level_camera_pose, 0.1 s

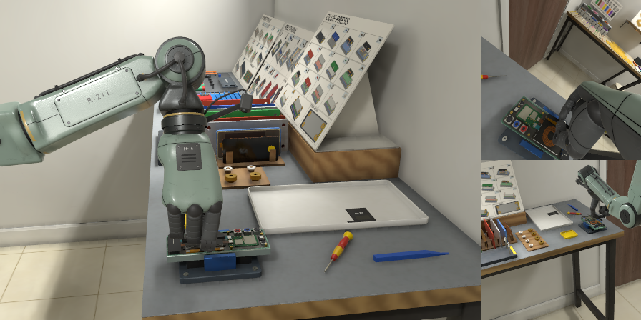R -57 372 648, -3 98 20, 14 21 -97, 0, tips 22 44 129, 25 66 130, 8 52 77, -14 50 69. Base. Camera 425, 0 35 94, 100 0 0
R486593412497598520514521403000t500500500i500500500m500500500r500500500 B500500500

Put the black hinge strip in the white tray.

R486593412496598520515521403000t501504498i501496498m500502499r500501498
